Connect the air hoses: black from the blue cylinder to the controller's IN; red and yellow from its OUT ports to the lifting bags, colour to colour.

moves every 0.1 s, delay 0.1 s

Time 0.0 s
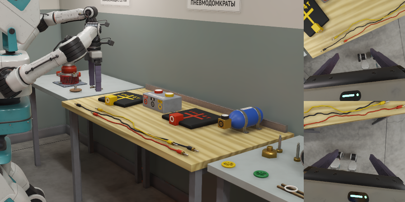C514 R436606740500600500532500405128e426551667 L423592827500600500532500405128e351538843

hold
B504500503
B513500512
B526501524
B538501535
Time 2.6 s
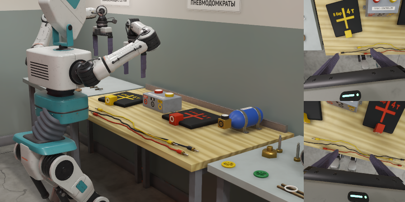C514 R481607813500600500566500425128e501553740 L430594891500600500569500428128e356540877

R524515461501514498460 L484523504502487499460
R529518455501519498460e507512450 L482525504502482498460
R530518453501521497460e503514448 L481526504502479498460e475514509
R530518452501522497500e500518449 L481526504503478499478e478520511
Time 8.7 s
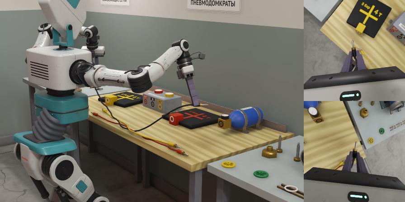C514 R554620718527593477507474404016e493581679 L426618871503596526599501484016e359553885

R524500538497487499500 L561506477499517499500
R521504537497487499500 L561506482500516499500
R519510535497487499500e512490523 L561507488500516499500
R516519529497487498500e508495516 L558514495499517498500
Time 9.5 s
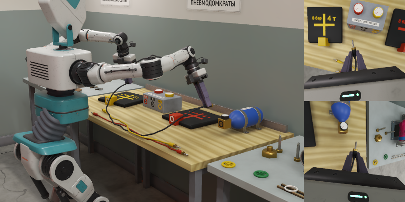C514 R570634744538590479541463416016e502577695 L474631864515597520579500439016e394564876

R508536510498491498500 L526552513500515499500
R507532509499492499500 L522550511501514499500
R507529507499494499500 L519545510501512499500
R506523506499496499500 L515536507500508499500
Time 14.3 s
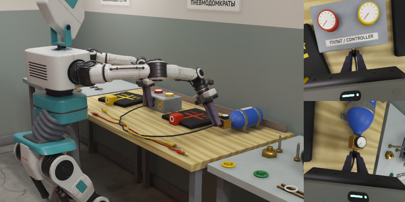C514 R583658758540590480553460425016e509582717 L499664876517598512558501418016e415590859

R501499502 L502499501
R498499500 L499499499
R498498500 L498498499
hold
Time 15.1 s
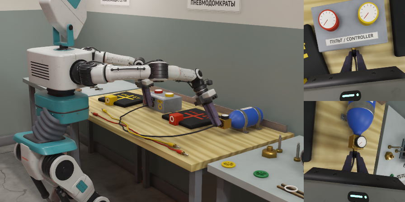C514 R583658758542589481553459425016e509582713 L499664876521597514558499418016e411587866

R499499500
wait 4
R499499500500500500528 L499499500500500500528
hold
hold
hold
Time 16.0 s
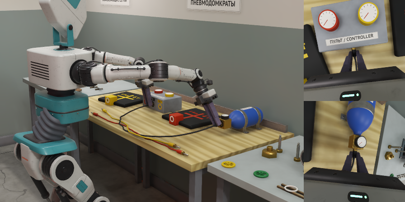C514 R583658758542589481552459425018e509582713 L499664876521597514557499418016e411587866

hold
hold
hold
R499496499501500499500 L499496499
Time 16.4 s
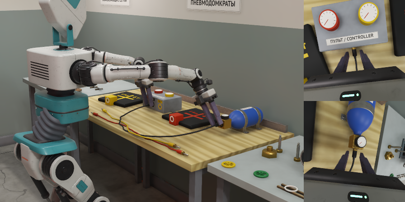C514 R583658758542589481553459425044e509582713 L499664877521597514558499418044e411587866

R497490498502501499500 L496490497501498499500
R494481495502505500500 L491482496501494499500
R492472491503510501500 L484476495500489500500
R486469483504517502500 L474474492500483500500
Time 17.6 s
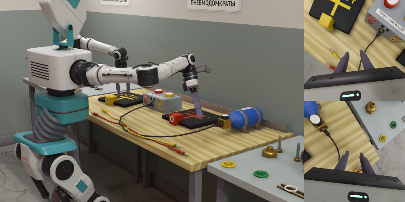C514 R554639724521595477473483405044e493584678 L456646861502597526600499496044e390566880

R464514458507530497500 L447506480499469501500
R468520462506528497500 L450511481499470501500
R473526467505526497500e467522476 L454516481499472502500
R479529474504522497500e472518482 L462519484499477502500
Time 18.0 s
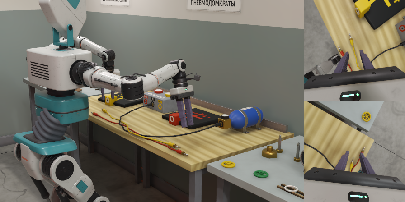C514 R539646707516596479434495425044e477594664 L434650853491597524591498541044e384566883

R485527483503516497500e478510487 L471519488499483501500
R490521489501509499500e487506493 L480515493500490500500
R495514495500504500500 L489511495500495500500
R499508497500501500500 L495507497
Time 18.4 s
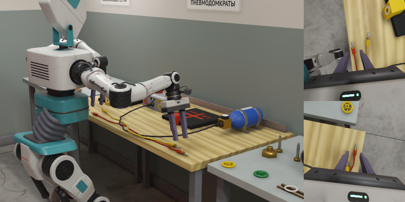C514 R533657700515597479419500441044e470597660 L422657848485597521579499561044e382569885

hold
hold
hold
hold
R500504501500500500492 L500504501500500500492
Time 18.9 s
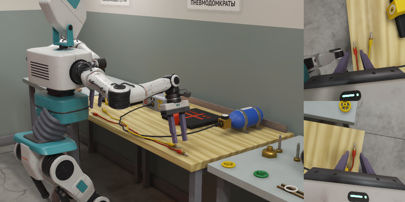C514 R533658699515597479419500441044e470597660 L422658848485597521579500561044e382569885

R500509501 L500509501
R500515500 L501515501
R500519500 L501519501499500501500
R500520500 L500520501
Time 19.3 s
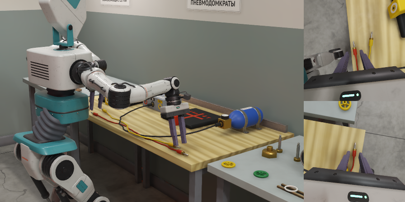C514 R533663699515597479419500441036e470596660 L422663848484597521579500561039e384573885

R500518500 L500519501500499500500
R500513500e499504500 L500513500
R500508500e498504499 L500508500
hold
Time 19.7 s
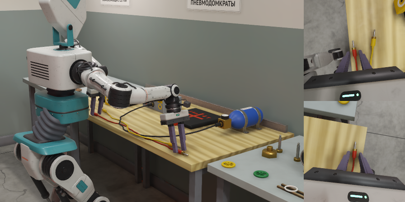C514 R533670699515597479419500441036e470597660 L422670848483597520579501562036e385577885

R500500500500499500464 L500501500500500500464
hold
hold
hold
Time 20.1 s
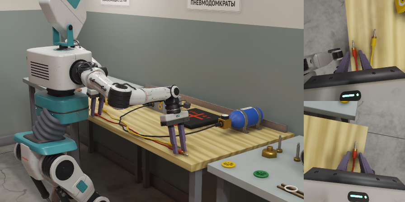C514 R533670699515597479420500441036e470597660 L422671848483597520579501562036e385577885

hold
hold
L500499500
R500496500 L500497500
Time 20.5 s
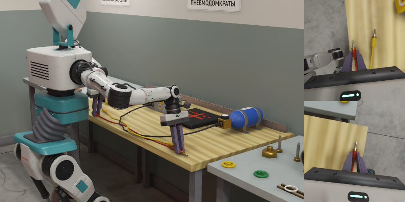C514 R533670699515597479420500441016e470597660 L422671848483597520579501562016e385577885

R500491501 L500494500
R500483504500497500500 L500489501500502500500e497490500
R499474507500493500500 L501484502500504500500
R498466513500488500500 L501480503500507500500
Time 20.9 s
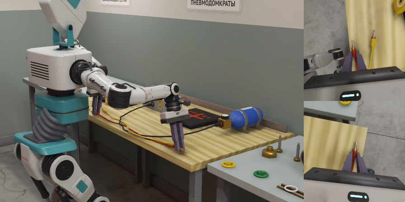C514 R533665701516597480422500438016e470597660 L422667849484597521580500560016e384573885

R497462521500484500500 L501477505500511500500
R495463531500480500500 L501476507500515500500
R494467539500478500500 L502476508500517500500
R492473546500477501500 L503476510500518500500
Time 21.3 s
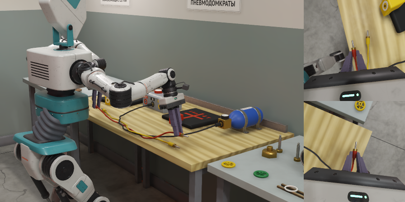C514 R531648711521596485441500419016e474594662 L423657851489597523590500544016e379568886

R491480552500476501500 L503477512500519500500
R490486555500476500500 L503479513500519500500
R490490556501476500500 L504480515500519501500
R490492555501476501500 L504481517500519501500
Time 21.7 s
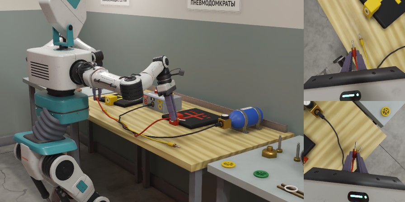C514 R526640738526596494479500402016e486588671 L424646857496597525599500512016e371564887

R490493553501478501500 L504482518500518500500e479493503
R491494549501481500500 L504485519500516500500
R492496543501484500500e517482525 L504487519501513500500
R494497535501488500500e514485524 L503490516501509500500
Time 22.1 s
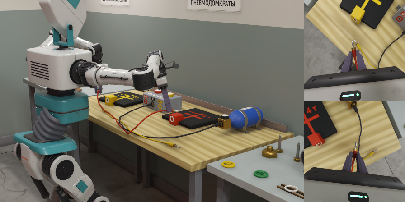C514 R523637757526597501506500400016e497580684 L426639865502597525599501490016e362562889

R495496527500492500500e511490518 L502492513500505500500
R496498517e507493512 L502494510500502500500
R499498510501499500500 L501497506
R499499504
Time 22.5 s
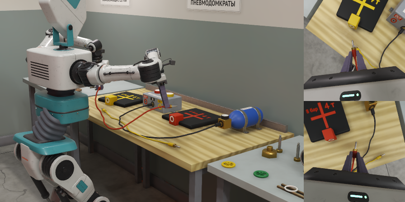C514 R521636768526597504516500401016e500577690 L427636870504597526599501483016e359562889

L500499500
hold
hold
hold
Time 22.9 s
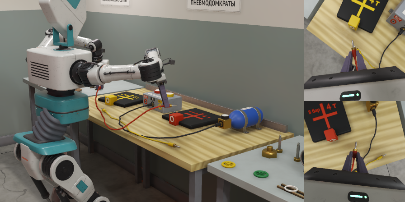C514 R521636768525597505516500401016e500577690 L427636870504597526599501483016e359562889

hold
hold
hold
hold
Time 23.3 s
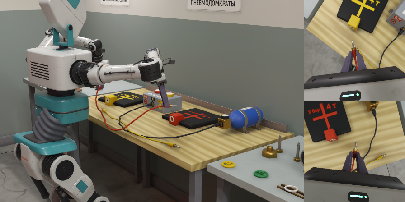C514 R521636768525597504516500401016e500577690 L427636870504597526599501483016e359562889

hold
hold
hold
hold
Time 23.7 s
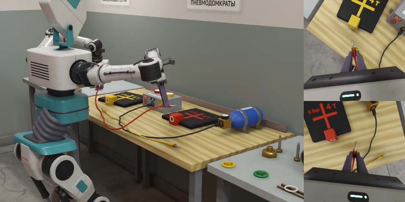C514 R521636768525597504516500401016e500577690 L427636870504597526599501483016e359562889

hold
hold
hold
B505500492
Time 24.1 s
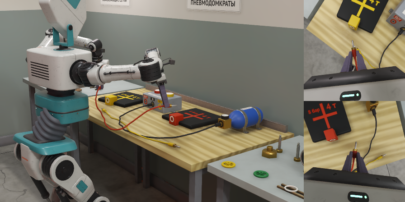C514 R521636768525597504516500401016e500577690 L427636870504597526599501483016e359562889

B516500476
R501501500 L502501500 B528499458
R502502500 B535498447
B535498446
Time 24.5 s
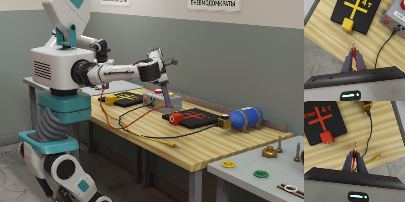C514 R528636759526597502505500400016e499577684 L447636871507597525596501472016e382562898

R500500499 B530499453
B521499468
B509500486
R499499501 L498499500
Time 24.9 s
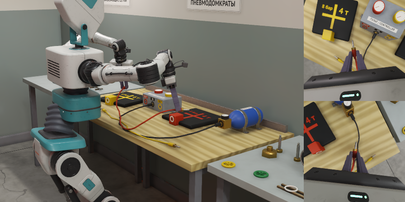C514 R535637750525597499495500400016e498577678 L466636870509597524593501463016e404562903

hold
hold
hold
hold
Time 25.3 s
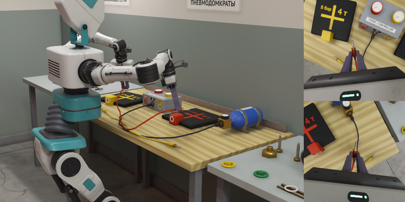C514 R535636751526597499495500400016e498577679 L464636870509597524593501463016e402562903

hold
R497501504 L501502502
R494502508500499500500 L503505505
R488504517500495500500 L505510510500503500500
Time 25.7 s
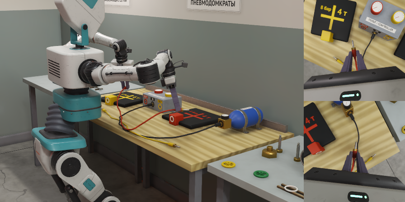C514 R533637752526597499496500400016e499576680 L465637871509597524593501463016e402563903

R482507526500491500500 L508514513500507500500
R477511536500486500500 L511519516500512500500
R474516544500481500500 L513524517500516499500
R475523548500477501500e520496534 L514527516500520499500
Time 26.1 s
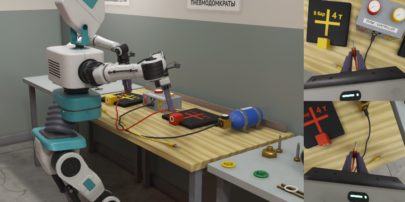C514 R524642768526596504516499401016e505574690 L470646878513597522585501447016e400568906

R478529547501475501500e517498535 L513528515500522499500
R484533542501476500500 L513527514500521499500
R490534537501479500500 L512526512500519500500
R496530528501485501500 L510522510500514500500
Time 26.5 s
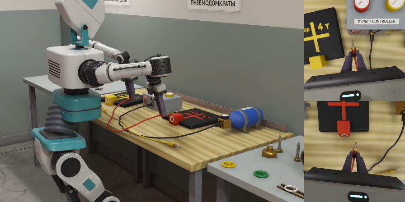C514 R516656787523597512550499413016e513576705 L475658884520597517564500423016e398576908

R500525519501490500500 L508518508500508500500e501506501
R502517511501495500500 L505512505500504500500e502501500
R502510506500498500500 L503507503e502502500
R501504502
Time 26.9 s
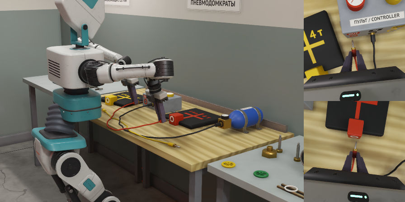C514 R516664793521597515558500418016e515579711 L478664887521597515558500418016e399578908

R501501500
hold
hold
R500500503 L502500499
R500499506 L504500498
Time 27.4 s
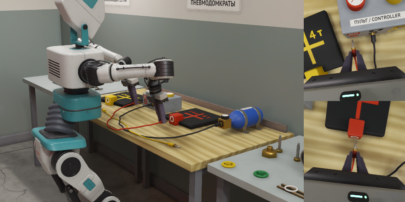C514 R516664793521597515558500418016e515579712 L478664887521597515558500418016e399578908

R502499508 L507500499
R505500508 L509500501
R508500508501500499500 L510500504
R509500508 L510500506
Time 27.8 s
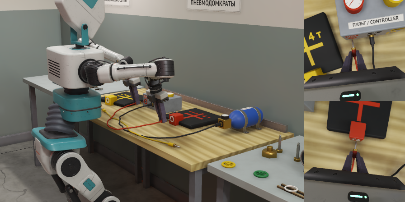C514 R518664796521597515558500418016e516579715 L481664887521597515558500418016e402578907

R508500506 L508500505
R507500504 L506500505
hold
L501500501
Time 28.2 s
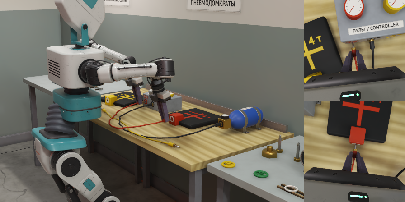C514 R520664798521597515558500419016e516579716 L484664889521597515558500418016e404579907

R503500501
L501500501
L502500501
L505500504
L509500507
L513500509
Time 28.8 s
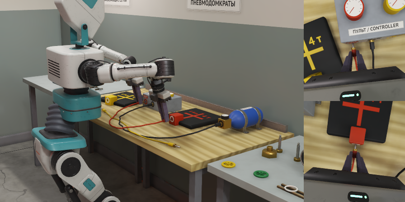C514 R520664798521597515558500419016e516579716 L485664889520597514558500418016e404579906

L515501511
L515501511501500498500
L519501514
L523501516
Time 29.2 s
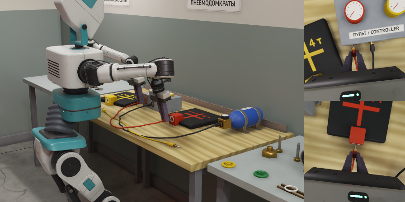C514 R520664798521596515558500419016e516579716 L486664890518597513558500418016e407579906

L525501518
L522501516
hold
hold
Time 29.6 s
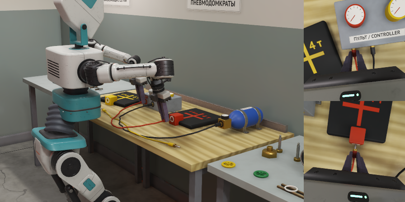C514 R520664798521596516558500419016e516579716 L488664892517598513558501418016e408579905

L509500506
L501500501
L499499498
R503500501 L499499498
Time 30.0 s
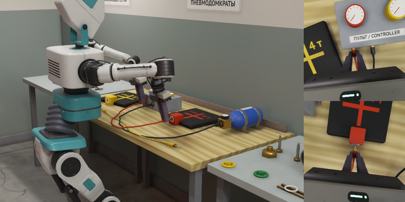C514 R521664798521597515558500419016e516579716 L488664892520597514558500418016e406579906

L498499498
R503500502
hold
L498499498
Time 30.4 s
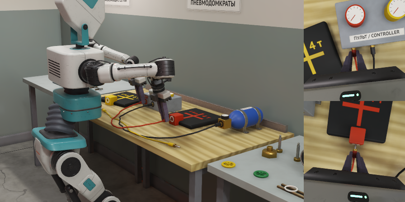C514 R521664798521597515558500418016e516579716 L488664892521597515558500418016e406579906

L500500500500500500500
hold
hold
hold
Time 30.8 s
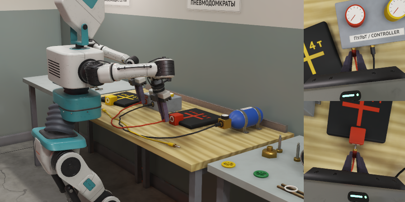C514 R521664798521597515558500418016e516579716 L488664892521597514558500418016e406579906

L500500500
hold
hold
hold
L500500500500500500528
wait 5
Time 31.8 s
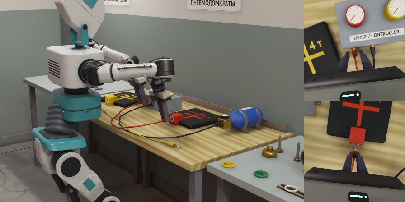C514 R521664798521597515558500418016e516579716 L488664892521597514558500418044e406579906

hold
L500497499
L499490498500500499500
L501481494497500498500
L506472490494500498500
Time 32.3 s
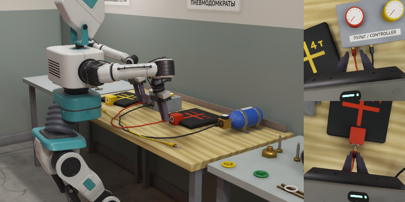C514 R521664798521597515558500418016e516579716 L488659890522597513558497418044e404578906

L514468481491501497500
L522469471487502496500
L530475462485502495500
L536483454483502494460
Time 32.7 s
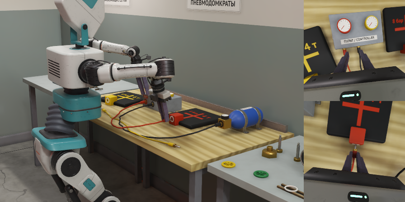C514 R521664798521597515558500418016e516579716 L497646878528596495555479419044e407576905

L539491449483502494460e524506490
L540495449483503494460
L540497449483503493500
L540498449483503493466
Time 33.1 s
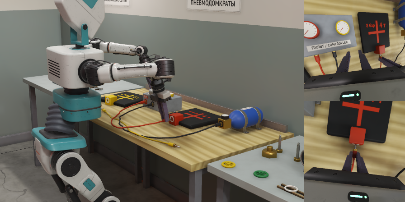C514 R521664798521597515558500418016e516579716 L515643855536588469549454426012e419581900

L539501449483503493500
L539504449483503493500
L538509451483504493500
L536515454483504493500
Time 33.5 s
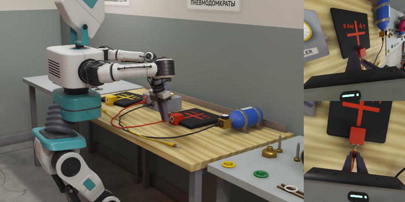C514 R521664798521597515558500418016e516579716 L532644833541573446540432438000e432593890

L531522460486503493500
L526527466489503494500
L520529475492502496500
L513528483495501497500
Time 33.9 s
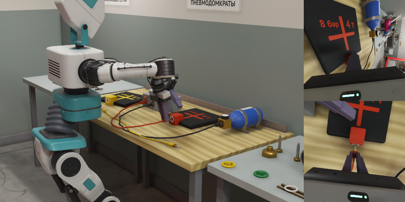C514 R521664798521597515558500418016e516579716 L543655817543559432532419450000e441608875

L508522491
L505514495
L503510498
L500511500
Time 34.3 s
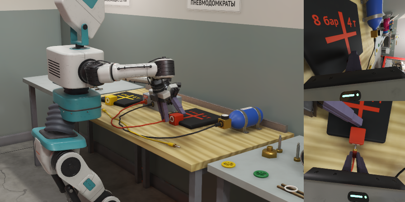C514 R521664798521597515558500418016e516579716 L546662814544557430530418452000e443612870

R502500501 L497509500
L493504498
R504499503 L490501497
R508499506 L489502496
